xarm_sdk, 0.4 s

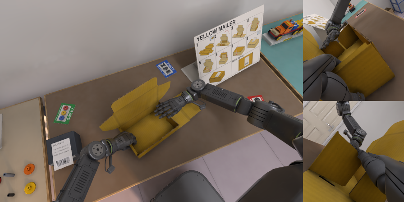R 470 -125 16, 0 63 -78, 9 77 63, 23, tips 39 89 63, 23 121 82, 3 129 85, -15 121 82, -33 105 69. L 455 95 25, -4 -17 -98, -5 98 -17, 13, tips 12 -25 105, 18 -52 105, 3 -49 106, -11 -50 102, -23 -51 92. Base. Camera 245 107 793, 39 -25 -89, -58 -81 -3
right.set_servo_cartesian([469.6, -125.2, 16.1, 141.1, -3.3, 175.7])
right.set_gripper_position(246)
right.move_thumb(39.5, 88.9, 62.7)
right.move_index(22.8, 120.6, 81.6)
right.move_middle(3.2, 129.1, 85.3)
right.move_ring(-14.6, 121.1, 81.9)
right.move_little(-32.9, 105.3, 69.2)
left.set_servo_cartesian([455.3, 94.7, 25.4, -170.0, -2.6, -177.7])
left.set_gripper_position(133)
left.move_thumb(12.0, -25.3, 105.1)
left.move_index(17.6, -52.3, 105.0)
left.move_middle(3.4, -48.7, 105.7)
left.move_ring(-10.9, -49.7, 101.7)
left.move_little(-23.4, -50.8, 91.7)
base.move(0.0, 0.0, 0.0)

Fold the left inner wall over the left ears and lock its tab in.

right.set_servo_cartesian([467.7, -124.7, 6.1, 141.7, -4.4, 175.7])
right.set_gripper_position(288)
right.move_thumb(46.6, 85.0, 65.4)
right.move_index(22.8, 120.9, 81.8)
right.move_ring(-14.7, 120.6, 82.2)
right.move_little(-36.4, 97.8, 76.7)
left.set_servo_cartesian([456.2, 94.8, 24.8, -169.8, -2.7, -177.4])
left.set_gripper_position(218)
left.move_thumb(11.9, -20.0, 104.6)
left.move_index(17.7, -57.9, 105.1)
left.move_middle(3.4, -55.2, 105.3)
left.move_ring(-10.9, -55.8, 101.8)
left.move_little(-23.5, -56.9, 91.8)
base.move(0.0, 0.1, 0.0)
